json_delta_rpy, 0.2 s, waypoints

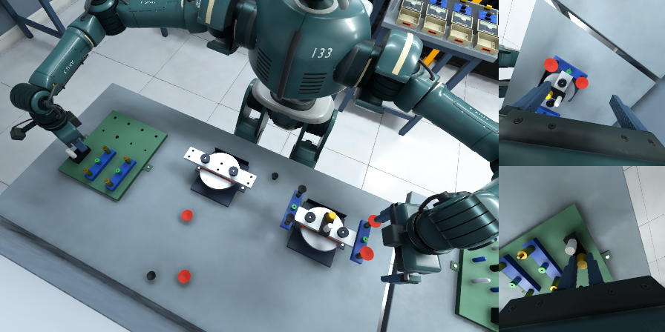R 458 -502 54, -2 -2 -100, -26 -97 2, 18. L 406 347 216, -1 0 -100, 94 33 -1, 110. Base. Camera 629 108 757, -44 -15 -89, -43 90 6

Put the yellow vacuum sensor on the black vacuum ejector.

{"right": {"position": {"x": 0.0, "y": 0.0, "z": -10.9}, "rotation": {"roll": 0.1, "pitch": 0.3, "yaw": 0.1}, "grip": 0.08}, "left": {"position": {"x": 1.1, "y": -0.9, "z": -0.2}, "rotation": {"roll": 0.1, "pitch": 0.1, "yaw": 0.0}}, "base": {"forward": 0.1, "left": 0.0, "turn_left": 0.0}}
